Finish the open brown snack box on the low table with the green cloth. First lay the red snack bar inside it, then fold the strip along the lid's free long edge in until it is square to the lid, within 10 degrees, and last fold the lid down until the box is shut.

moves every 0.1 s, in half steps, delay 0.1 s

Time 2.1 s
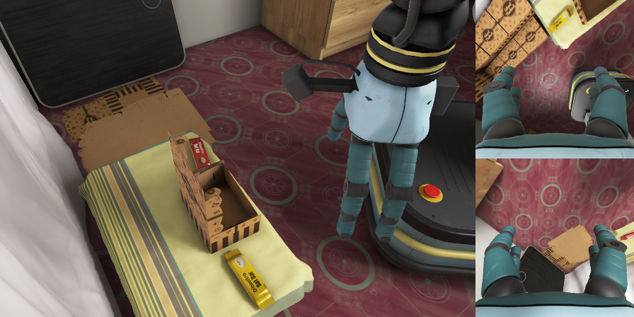C547 R529577513500600500489500401112t519434631i519566631m481566631r481434631e605513511 L528573313500600500511500599112t519566631i519434631m481434631r481566631e590530269

hold
R500502500 L501502498
R500512500e498514499 L501512498e499512502
R501526498e498528499 L502528501e499528502
R503542500e500544500 L502542501e499544502
R503556500e499552502 L502556501e500552500
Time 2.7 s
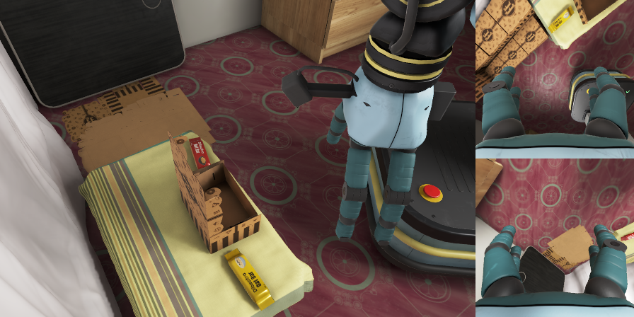C547 R529581513500600500489500401112t519434631i519566631m481566631r481434631e605517511 L528577313500600500511500599112t519566631i519434631m481434631r481566631e590534270

R502562501e499556502 L501562498e500554500
R500562500e497556500 L501562498e500556500
R500556500e497554500 L500556500e500556500
R501550498e498552499 L500550500e500552500
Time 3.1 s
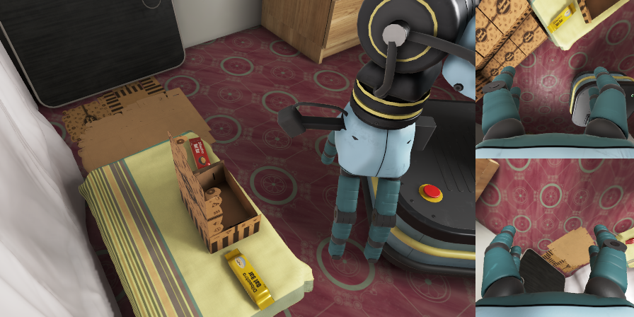C547 R529592513500600500489500401112t519434631i519566631m481566631r481434631e605527511 L528587313500600500511500599112t519566631i519434631m481434631r481566631e590543269

R501552498e500554500 L500552500e500552500
R501552498e500554500 L501552498e500552500
R502552501e498552499 L503552500e500552500
R502550501e498552499 L502550501e500552500
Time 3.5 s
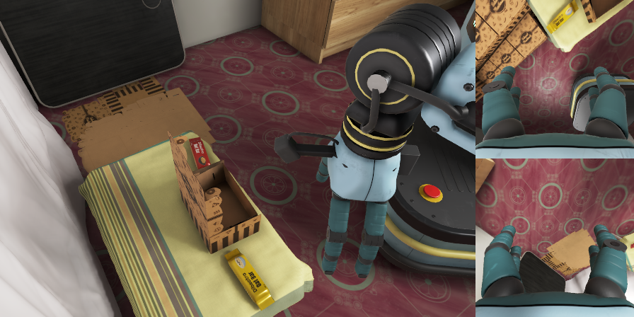C547 R529601513500600500489500401112t519434631i519566631m481566631r481434631e605536511 L528596313500600500511500599112t519566631i519434631m481434631r481566631e590552269

R502552501e498554499 L502552501e499554502
R501554498e500556500 L500554500e499556502
R501554498e500556500 L500556500e500556500
R501546498e500554500 L501548498e499554502
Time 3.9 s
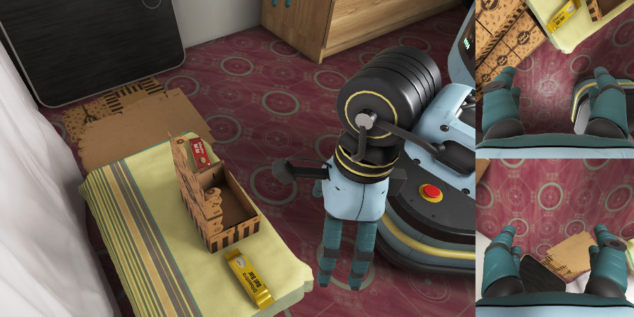C547 R529609513500600500489500401112t519434631i519566631m481566631r481434631e605545511 L528604313500600500511500599112t519566631i519434631m481434631r481566631e590562269

R500534500e500546497 L501536498e499546502
R500520500
R500508500
hold
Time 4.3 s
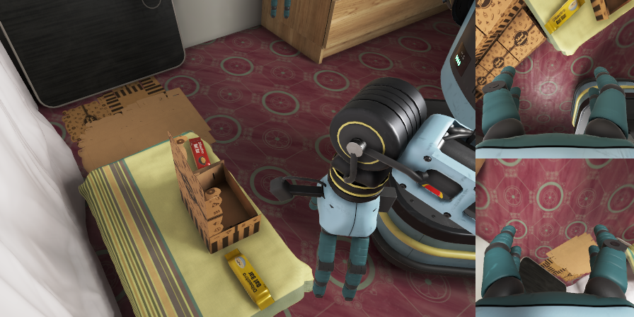C547 R529614513500600500489500401112t519434631i519566631m481566631r481434631e605551511 L528610313500600500511500599112t519566631i519434631m481434631r481566631e590568270

hold
L493504518500506503500t500495500i500505500m500505500r500495500
L484508539500514503500t500488500i500512500m500512500r500488500
L473514568501524506500t500488500i500512500m500512500r500488500
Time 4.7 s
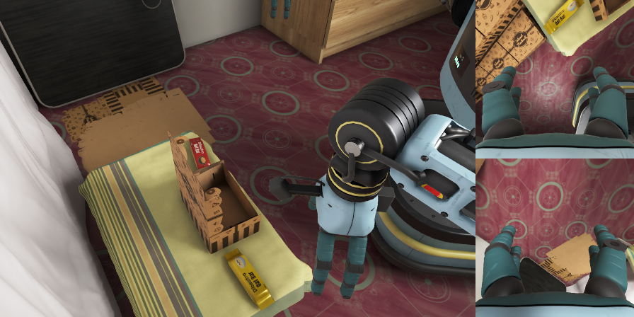C547 R529614513500600500489500401112t519434631i519566631m481566631r481434631e605551511 L527611317499600500515500599101t519558631i519441632m481441632r481559632e588566270

L463518589501532506500t500489500i500511500m500511500r500489500
L455520605501538508500t500489500i500511500m500511500r500489500
L450522614502542510500t500489500i500511500m500511500r500489500
L449524619502542510500t500489500i500511500m500511500r500489500e420464569
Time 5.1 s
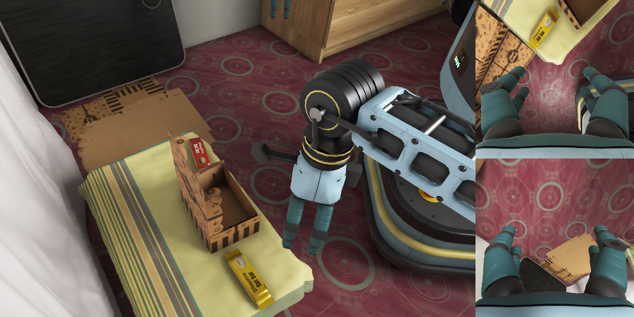C547 R529614513500600500489500401112t519434631i519566631m481566631r481434631e605551511 L519614334495600500536502593074t519544631i519454631m481454631r481546631e577559278

L451524620502544510500t500489500i500511500m500511500r500489500e422468576
L449524621502544510500t500498500i500503500m500503500r500497500e425474581
L449522621503544513500t500488498i500519498m500519498r500481498e430484585
L448522620503544513500t500497500i500504500m500504500r500496500e433494587
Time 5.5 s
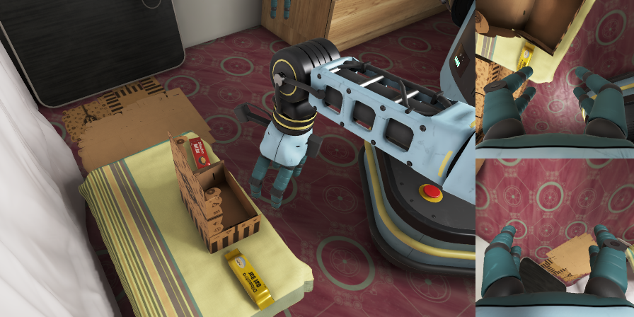C547 R529615513500600500489500401112t519434631i519566631m481566631r481434631e605551511 L510619354491600502558504581052t519534631i519466631m481466631r481534631e563554292

L449522619503544513500i500503500m500503500r500497500e438502591
L448524620504544511500e442508595
L446526619502544510500i500498500m500498500r500502500
L442528615502542510500
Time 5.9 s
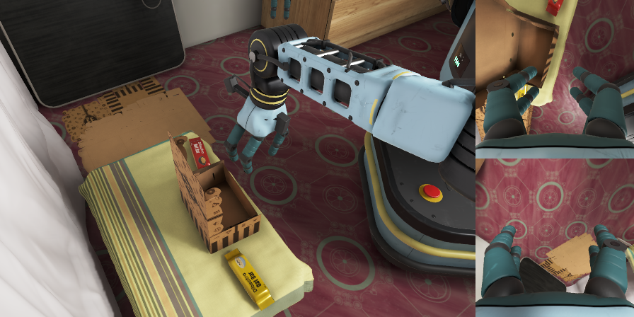C547 R529615513500600500489500401112t519434631i519566631m481566631r481434631e605551511 L502622372487599505575506566053t519534631i519466631m481466631r481534631e553555308

L435534607503542513500
L424542595504540511500
L414550582502538510500
L407554569502536510500
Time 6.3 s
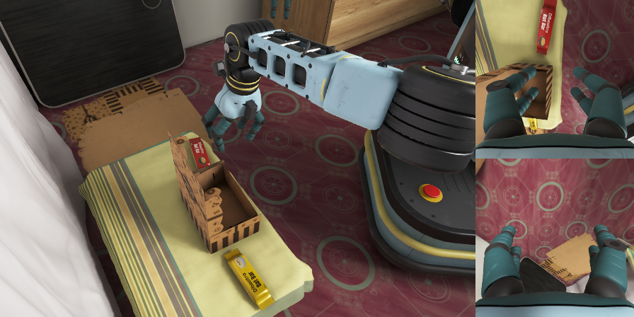C547 R529615513500600500489500401112t519434631i519566631m481566631r481434631e605551511 L489629389485598509588510547053t519535631i519465631m481465631r481535631e546562325

L409556557502532510500
L422548542502526510500
L439538530501518508500
L463522516
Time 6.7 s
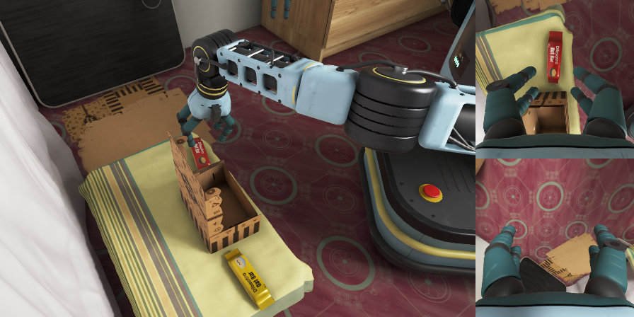C547 R529615513500600500489500401112t519434631i519566631m481566631r481434631e605551511 L475638398483598512594513531053t519535631i519465631m481465631r481535631e544574343

L482512506
L493504499500502503500
L498500499
hold
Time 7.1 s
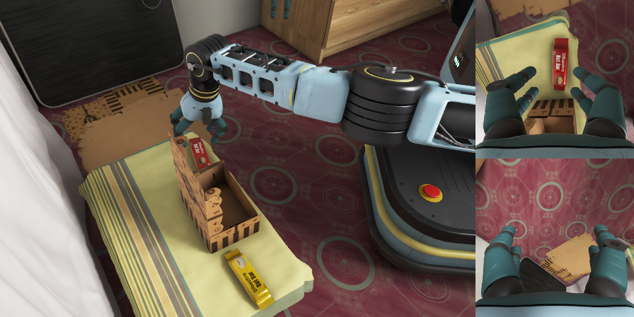C547 R529615513500600500489500401112t519434631i519566631m481566631r481434631e605551511 L473639398482597513594514530053t519535631i519465631m481465631r481535631e545576346

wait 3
L501498498
hold
hold
L501512498
L503528500
L504548501500502500500
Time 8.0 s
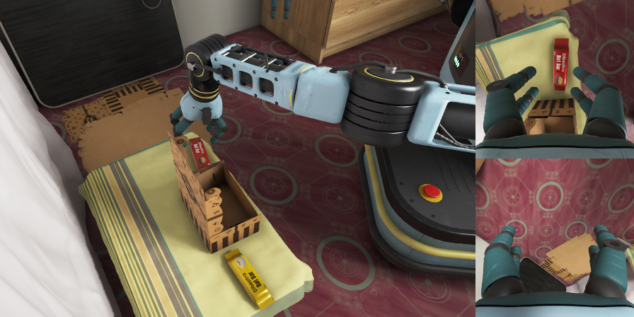C547 R529615513500600500489500401112t519434631i519566631m481566631r481434631e605551511 L473641398482597513594514530053t519535631i519465631m481465631r481535631e545577346

L504558501t500496500i500505500m500505500r500495500
L506562499t500496499i500506499m500506499r500494499
L503556500502502501500t500496500i500504500m500504500r500496500
L503548500t500496499i500505499m500505499r500495499
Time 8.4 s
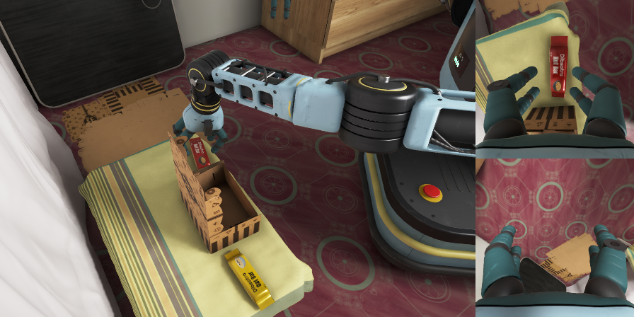C547 R529615513500600500489500401112t519434631i519566631m481566631r481434631e605551511 L474651398482597513595514529045t519531631i519469631m481469631r481531631e545582347

L501540498t500499500i500501500m500501500r500499500
L501526498
hold
Lr500501500
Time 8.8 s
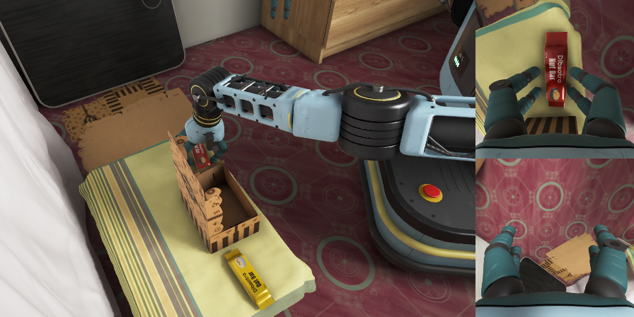C547 R529614513500600500489500401112t519434631i519566631m481566631r481434631e605551511 L474656398482597513595514528043t519529631i519471631m481471631r481529631e546586349

Lt500495500i500504500m500504500r500496500
hold
Lt500495500i500505500m500505500r500496501
Lt500495500i500504500m500505500r500496501
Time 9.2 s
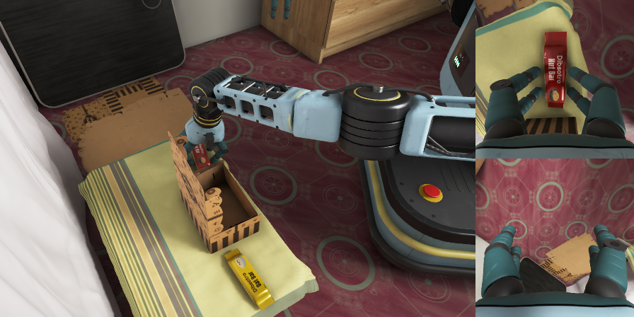C547 R529615513500600500489500401112t519434631i519566631m481566631r481434631e605551511 L474656398482597513595514528035t519525631i519474631m481474631r481526630e546586349

Lt500495500i500505500m500505500
Lt500495500i500504500m500504500r500496500
Lt500495500i500504500m500499500r500495500
Lt500499500i500502500m500502500r500498500
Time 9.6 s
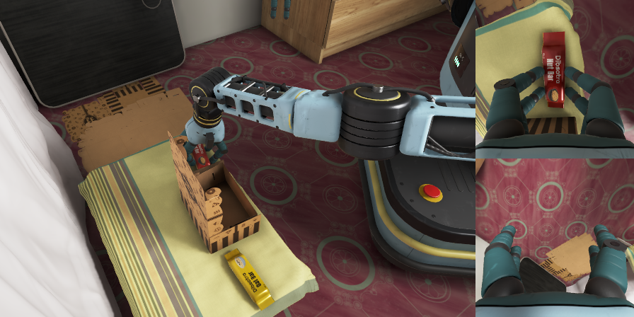C547 R529615513500600500489500401112t519434631i519566631m481566631r481434631e605551511 L474656398482597513595514528027t519521631i519477631m481477631r481524631e546586349

Lt500495498i500508498m500508498r500493498
Lt500492497i500513496m500514496r500488497
Lt500491497i500515495m500516495r500486496
hold
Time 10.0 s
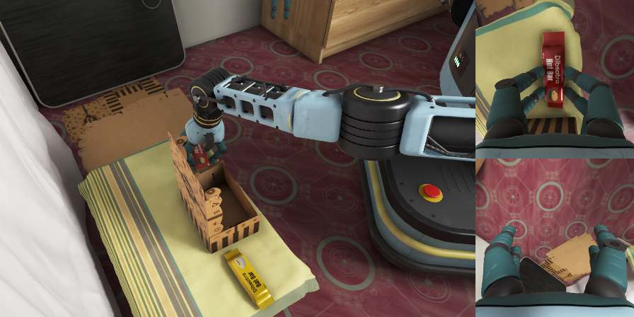C547 R529615513500600500489500401112t519434631i519566631m481566631r481434631e605551511 L474656398482597513595514528024t519519631i519479631m481478631r481523631e546586349

hold
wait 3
L501482498e496484502
L503460500
L503428500
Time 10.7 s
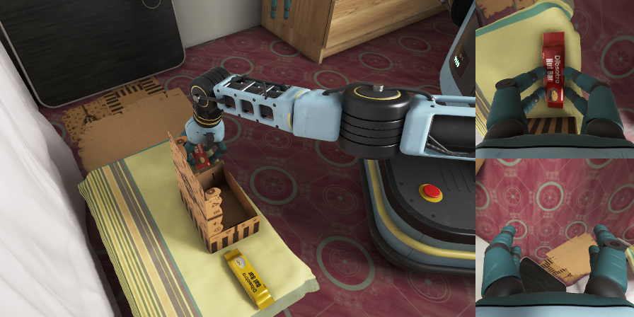C547 R529615513500600500489500401112t519434631i519566631m481566631r481434631e605551511 L474652399481597513595514528011t519514629i519487628m481478631r481523631e545583348

L508404496498498499500i500507498m500514496
L519394480498494496500
L532400454497490495500e496426427
L545428426496484492500e500434402
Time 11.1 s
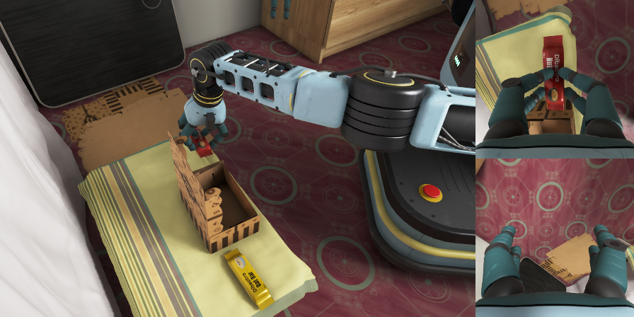C547 R529615513500600500489500401112t519434631i519566631m481566631r481434631e605550511 L477636394482598511594513532006t519513629i519491627m481478631r481522631e544573340

L556458404496480489500e506444391
L559484391495476488500
L558496385495476488500m500515495
L547504383492482488500
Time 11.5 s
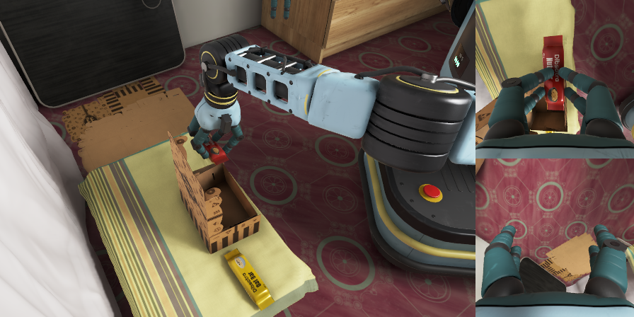C547 R529615513500600500489500401112t519434631i519566631m481566631r481434631e605551511 L486633379486599507590510542006t519513629i519491627m481478631r481522631e546564321

L533508385490488490500
L519512402490492490500
L508510424492496494500e511502465
L503506453e506498484
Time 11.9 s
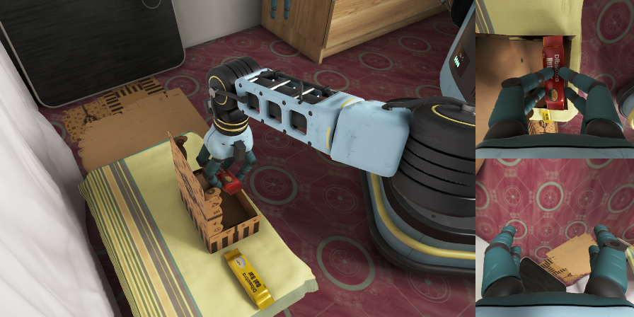C547 R529615513500600500489500401112t519434631i519566631m481566631r481434631e605551511 L490634362491600502588507547006t519513629i519491627m481478631r481522631e550564309

L501502477497500497500
hold
hold
L501500498
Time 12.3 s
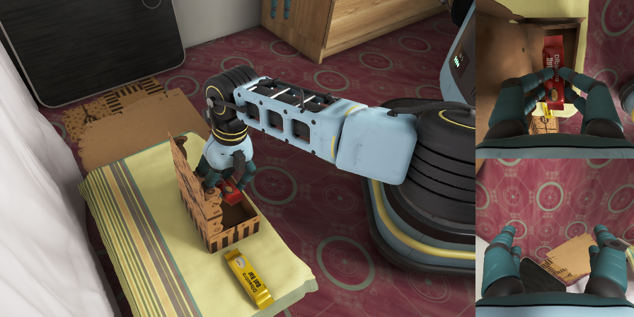C547 R529615513500600500489500401112t519434631i519566631m481566631r481434631e605551511 L490635359492600501588507547006t519513629i519491627m481478631r481522631e550563309

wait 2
L495514496
L490530497502500501500
L482548493503500503500
L481556492505500504500
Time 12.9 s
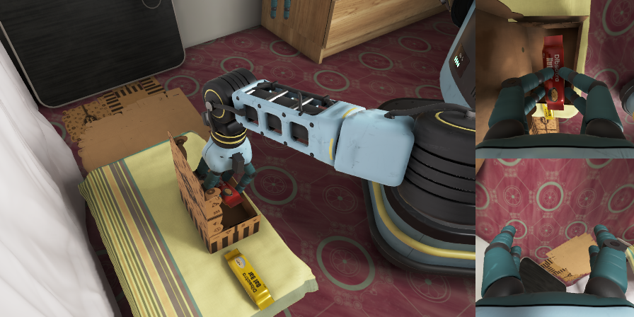C547 R529615513500600500489500401112t519434631i519566631m481566631r481434631e605551511 L489638359492600501588507547006t519513629i519491627m481478631r481522631e549566309

L485556490508500506500
L488550490511502509500
L494542492515502510500
L497536495517502511500
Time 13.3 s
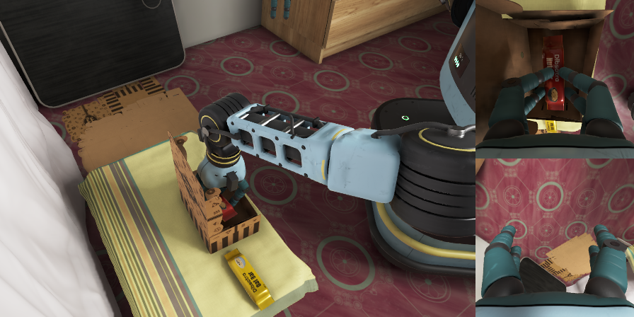C547 R529615513500600500489500401112t519434631i519566631m481566631r481434631e605551511 L486647357488599506588508546006t519513629i519491627m481478631r481522631e549571307

L499532494520502511500
L499528494518502512500e511516470
L501518496514500509500e509508479
L501510498
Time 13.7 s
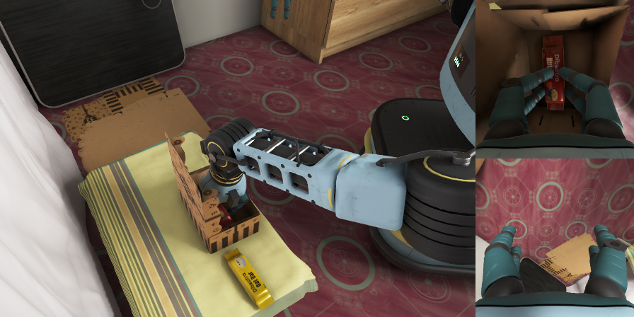C547 R529614513500600500489500401112t519434631i519566631m481566631r481434631e605551511 L486653357482597517588509546006t519513629i519491627m481478631r481522631e551574302

hold
hold
hold
Lt500499500m500508498r500493498
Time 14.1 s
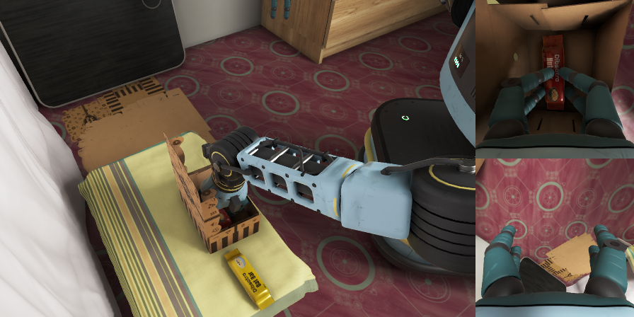C547 R529614513500600500489500401112t519434631i519566631m481566631r481434631e605551511 L486653357481596518588509547006t519513629i519491627m481478631r481522631e552574302

Lt500499500m500499500r500500499
Lt500502500i500498500m500498500r500502500
Lt500505500i500495501m500496500r500504500
Lt500509501i500489502m500495500r500506500
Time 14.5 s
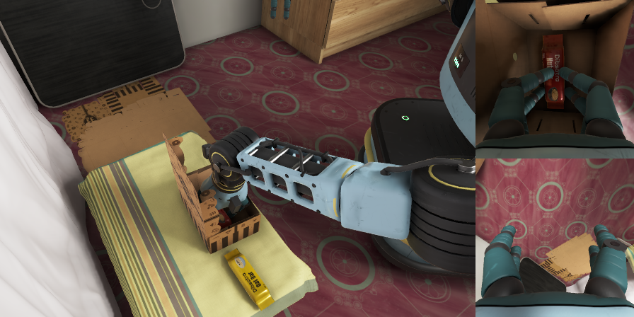C547 R529615513500600500489500401112t519434631i519566631m481566631r481434631e605551511 L486654357481597518588509547009t519515629i519490627m481476631r481524631e552574302

Lt500509502i500488503
Lt500507502i500489503
Lt500504501i500492502m500499500
L500488500495500496500
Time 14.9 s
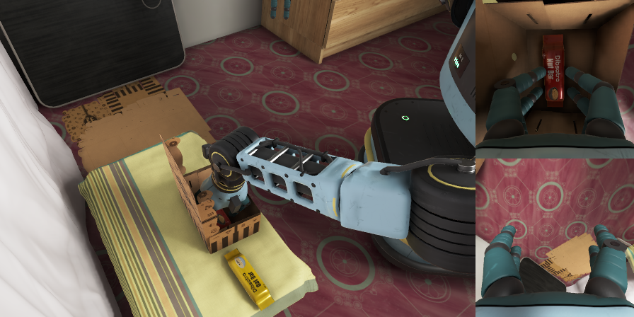C547 R529615513500600500489500401112t519434631i519566631m481566631r481434631e605551511 L486654357481597518588509547031t519524631i519478630m481472631r481529631e552574302

L499472504486500491500t500502500i500497501
L499450507477498487500t500495500i500503501m500512500r500489500
L501434511474498484500t500495500
L507414514476498485500i500505500m500507500r500489500
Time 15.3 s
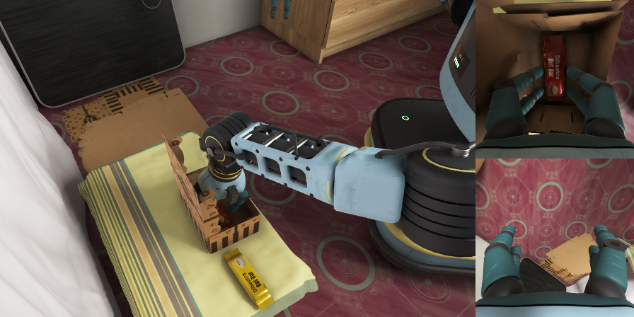C547 R529615513500600500489500401112t519434631i519566631m481566631r481434631e605551511 L486646358489599506588507547027t519521631i519478631m481481631r481521631e550571307

L514394517478498489500t500495500i500505500m500505500r500496500e494444542
L517376517484498494500t500498500i500503500m500501500
L514366511487498500500t500497499i500506498m500507498r500496499
L508362506492500504500t500498500i500503500m500501500r500498500
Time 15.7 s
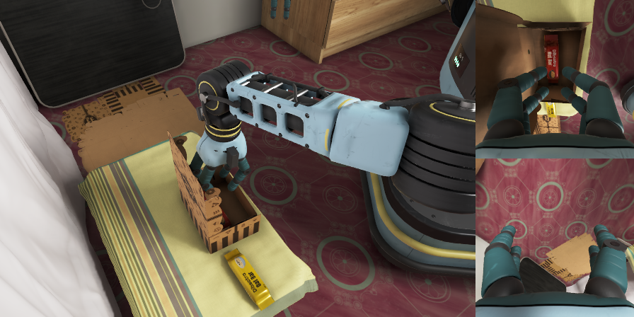C547 R529615513500600500489500401112t519434631i519566631m481566631r481434631e605551511 L488625360491600496588509547018t519518630i519483630m481485631r481517630e550561312

L502360501492500506500t500497499i500504499m500505498r500496499
L482374490494500511500t500495498i500508497m500508497r500492497e513450516
L456396474492500516500t500499500i500501500m500502500r500499500
L440426466489500520500t500498500i500505499m500504499r500495499
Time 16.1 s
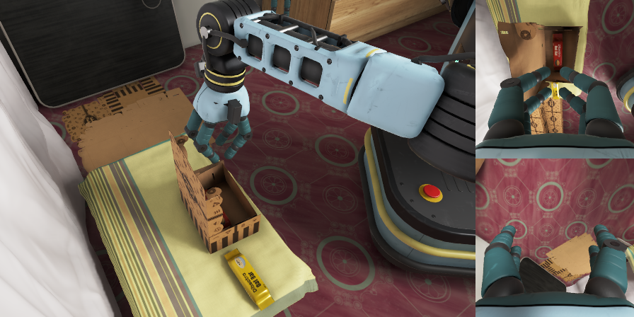C547 R529615513500600500489500401112t519434631i519566631m481566631r481434631e605551511 L485606359486599493587516546010t519514629i519488629m481490629r481512629e552552314

L436456465490500518500t500502501i500498501m500497501r500502501
L450478472491500514500t500502501i500496502m500495502r500503502
L470492483495500509500t500502501
Lm500496501r500503501
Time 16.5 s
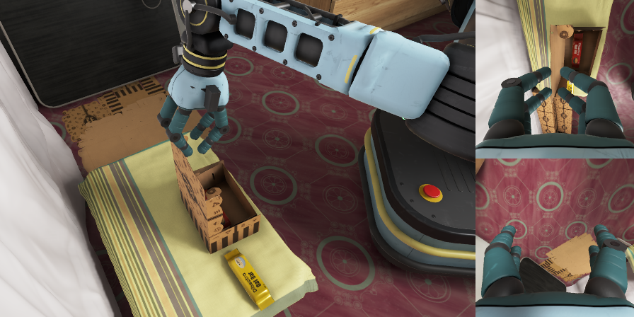C547 R529615513500600500489500401112t519434631i519566631m481566631r481434631e605551511 L476601354478597488586525545015t519516631i519485631m481485631r481515631e551552317

L497498497
hold
hold
L501516498t500499500i500503499m500502500r500498500
L498532499t500496499i500508498m500507498r500493498
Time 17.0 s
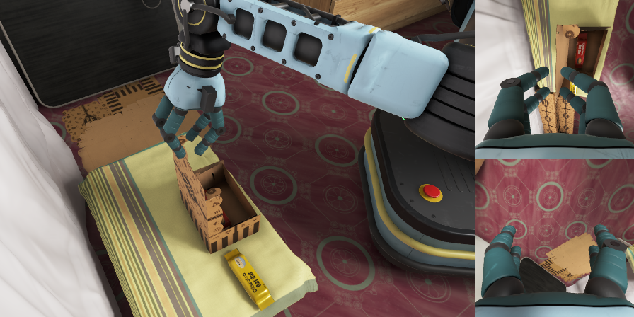C547 R529615513500600500489500401112t519434631i519566631m481566631r481434631e605551511 L475601353477597488585526545016t519516631i519484631m481484631r481516631e551552317

L498544499499500504500t500495500i500505500m500505500r500496500
L500542497495500509500i500504500m500504500r500496500
L504532501488500521500t500496501i500503501m500503501r500497501e507494485
L509518502485500531500t500496500i500504500m500504500r500497500e514478483
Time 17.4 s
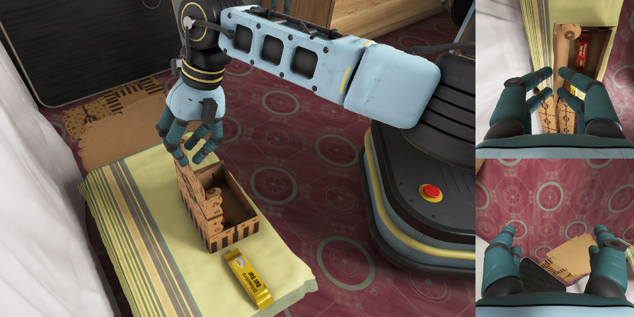C547 R529615513500600500489500401112t519434631i519566631m481566631r481434631e605551511 L475608353474596486584530545006t519511631i519490631m481489631r481511631e551553315

L512510505481500539500t500495500i500504500m500504500r500496500e516474484
L513506506480500540500t500495500i500505500m500505500r500496500
L513508506479500542500t499500500i500501500m500502500r500496500
L512510505479500542500t500498499i500503498m500503499r500498499e504492498
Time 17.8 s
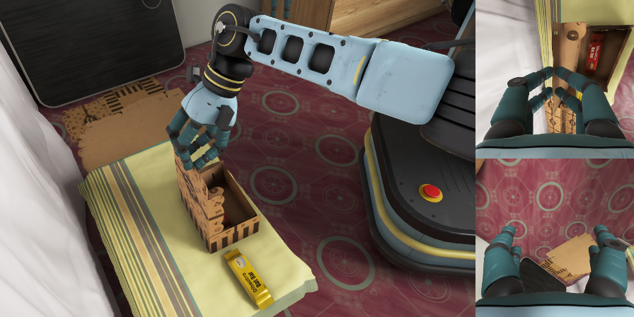C547 R529615513500600500489500401112t519434631i519566631m481566631r481434631e605551511 L476609354454585475575552540000t519507632i519492632m481492631r481508631e554549313

L512512505480500540500t500495497i500509495m500508496r500494497e499504502
L510512503480500540500t500492496i500514493m500513493r500490494e495508506
L510512503479500542500m500513493e490516510
L509512502479500542500t500493497m500512494r500490495e484524513
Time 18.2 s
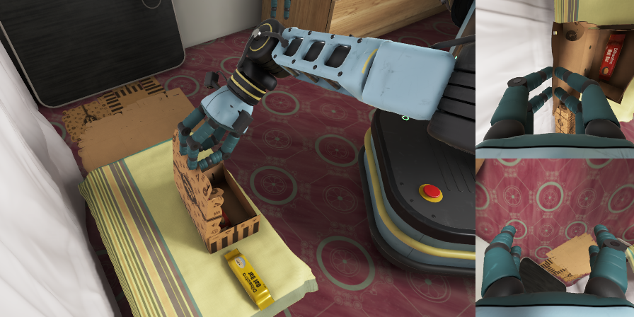C547 R529615513500600500489500401112t519434631i519566631m481566631r481434631e605551511 L478611355435568465560573532000t518506630i519494631m481494630r481506630e553550313

L507512504479500542500e480534515
L507514504479500542500e478540518
L507514504479500542500e478538523
L506516502479500542500e478542526
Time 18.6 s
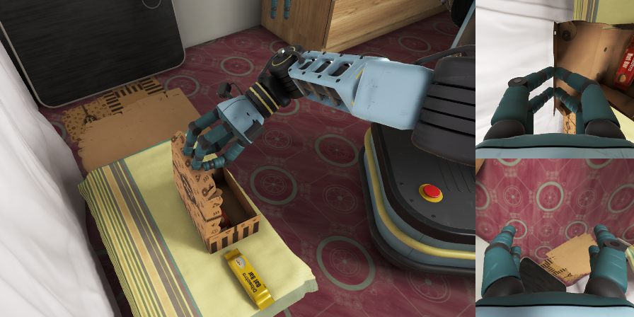C547 R529615513500600500489500401112t519434631i519566631m481566631r481434631e605551511 L478612355421546458540589521000t518506630i519494630m481494630r481506630e550555316

L504516501477500543500e479546529
L504516501477500543500e479548535
L503516500477498543500
L503516500479498542500
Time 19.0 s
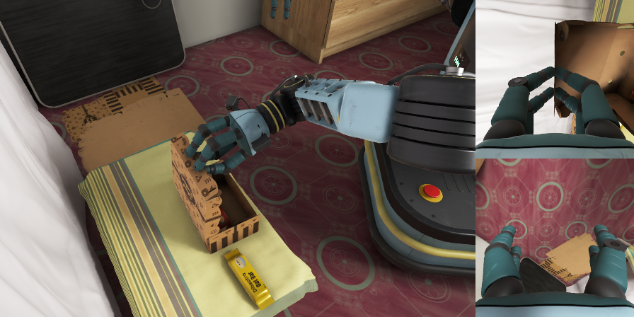C547 R529615513500600500489500401112t519434631i519566631m481566631r481434631e605551511 L479614356413519455517598509000t518506630i519494630m481494630r481506630e547562321

L501516498479500542500e484550541
L501514498479500542500e486560533
L501514498478500539500e489566522
L501512498482500534500e493562515
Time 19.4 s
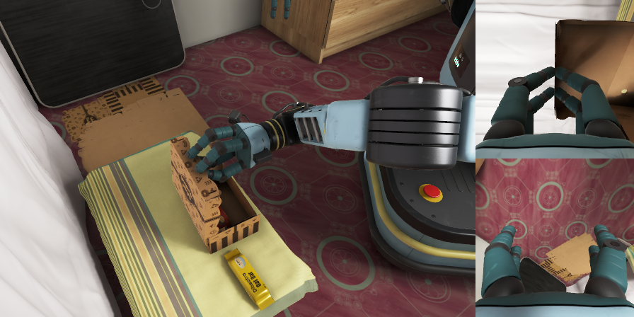C547 R529614513500600500489500401112t519434631i519566631m481566631r481434631e605551511 L479616356412492454493600497000t518506630i519494630m481494630r481506630e544571326

Le497546510
L501504498493498512500
hold
hold
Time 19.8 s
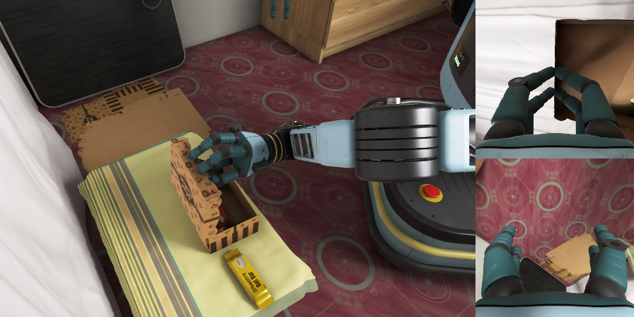C547 R529615513500600500489500401112t519434631i519566631m481566631r481434631e605551511 L479617356414478455481598490000t518506630i519494630m481494630r481506630e544576328

hold
L503500500503500497500t500495498i500509496m500508496r500493497
L506500499504500495500t500498499i500503499m500503499r500498499e501504486
L507498501504500493500t500501500i500499500m500499500r500501500e501508483
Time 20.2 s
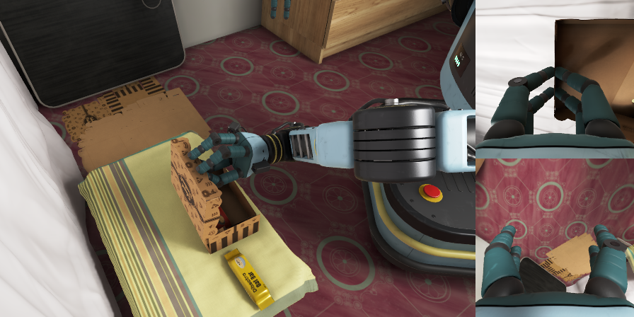C547 R529615513500600500489500401112t519434631i519566631m481566631r481434631e605551511 L479617356413479455481598490000t518506630i519494630m481494630r481506630e544576327

L509498502504500493500t500503500i500497500m500497500r500503500e502510478
L509496505504500493500t500505500i500495500m500495500r500505500
L507496504504500493500t500510500i500489500m500490500r500510500
L509496505504500493500i500489500m500489500r500509501
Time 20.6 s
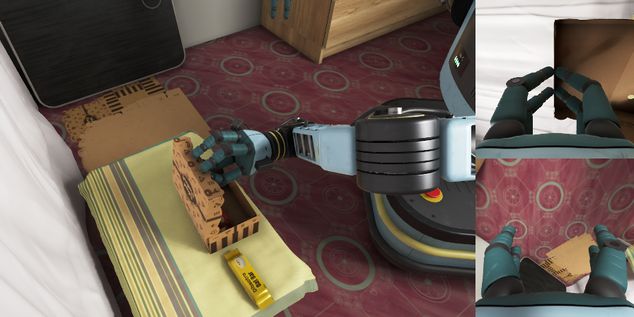C547 R529615513500600500489500401112t519434631i519566631m481566631r481434631e605551511 L481617356413484454486599492005t518510630i519489631m481489631r481510630e544577324

L507496504505500491500i500492500m500493500
L509496502506498492500i500498500m500497501
L509496502505498494500
L510496503505500494500m500501500
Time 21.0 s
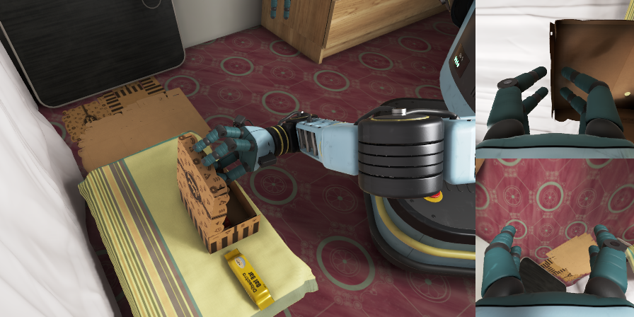C547 R529615513500600500489500401112t519434631i519566631m481566631r481434631e605551511 L482616357412489453491599495020t518517631i519481631m481481631r481517631e545576323

L509496505504500493500
L509496505504500493500
L507496504504500493500
L510496503505500491500
